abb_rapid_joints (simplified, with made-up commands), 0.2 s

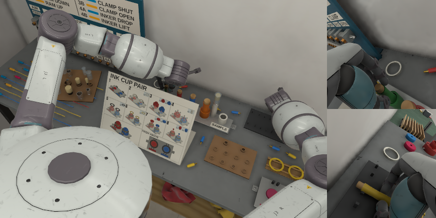R joints 114 30 -117 65 -114 82 -53, 909 -340 7, 8 0 -100, 13 -99 1, 5, tips 24 39 133, 27 74 135, 8 55 92. L joints 131 36 -124 103 67 -88 132, 762 242 107, 2 2 -100, -44 -90 -3, 20, tips 22 -39 153, 34 -80 155, 9 -78 154. Torso joints 466. Base. Camera 40 -209 1059, 51 33 -80, 55 -84 1
T_ROB_R: MoveAbsJ [114.2,29.7,-116.6,65.2,-113.8,82.0,-53.0], v10, fine, tool0;
T_ROB_R: g_MoveTo 4.5;
T_ROB_R: Set_thumb [24.3,39.2,133.3];
T_ROB_R: Set_index [26.8,73.6,135.3];
T_ROB_R: Set_middle [8.5,54.6,92.2];
T_ROB_L: MoveAbsJ [131.0,36.5,-124.1,102.6,67.1,-87.7,132.1], v10, fine, tool0;
T_ROB_L: g_MoveTo 19.7;
T_ROB_L: Set_thumb [21.6,-38.5,152.6];
T_ROB_L: Set_index [34.1,-79.6,154.6];
T_ROB_L: Set_middle [8.9,-77.6,154.2];
Set_torso [466.0];
Set_base [0.0,0.0,0.0];

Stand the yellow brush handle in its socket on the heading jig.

T_ROB_R: g_MoveTo 0.0;
T_ROB_R: Set_thumb [24.3,43.6,131.5];
T_ROB_R: Set_index [27.9,69.6,133.3];
T_ROB_R: Set_middle [8.4,53.6,88.3];
T_ROB_L: g_MoveTo 20.8;
T_ROB_L: Set_thumb [21.8,-37.8,152.6];
T_ROB_L: Set_index [34.1,-78.5,154.6];
T_ROB_L: Set_middle [8.9,-78.7,154.2];
